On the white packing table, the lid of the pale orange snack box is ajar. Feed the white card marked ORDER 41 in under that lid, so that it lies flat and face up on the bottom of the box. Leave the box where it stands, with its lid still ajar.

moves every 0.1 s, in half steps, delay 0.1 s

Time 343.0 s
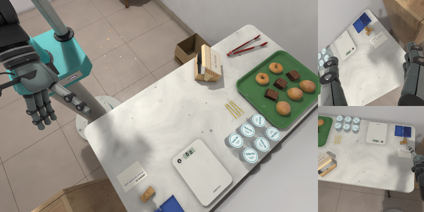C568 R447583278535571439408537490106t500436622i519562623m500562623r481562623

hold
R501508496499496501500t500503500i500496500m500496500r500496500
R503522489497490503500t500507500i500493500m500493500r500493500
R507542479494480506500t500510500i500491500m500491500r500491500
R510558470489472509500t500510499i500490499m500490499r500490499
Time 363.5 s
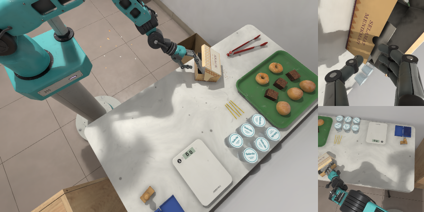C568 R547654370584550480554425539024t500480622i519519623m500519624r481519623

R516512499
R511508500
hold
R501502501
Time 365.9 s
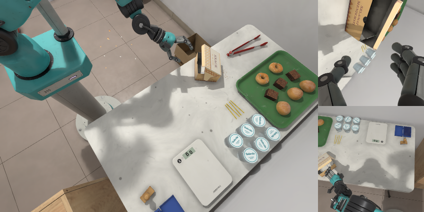C568 R532635371584550480554425539066t500458622i519540624m500540624r481540623

done
